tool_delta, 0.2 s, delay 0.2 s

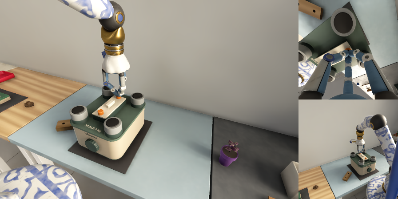R -103 307 485, 0 100 0, 99 0 10, 0, tips 0 -7 147, 7 4 147, -7 4 147. Base. Camera 495, 3 57 82, 100 -5 0

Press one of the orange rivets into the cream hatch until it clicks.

R500500517500500500531t500525484i470483475m530482475 B500500500
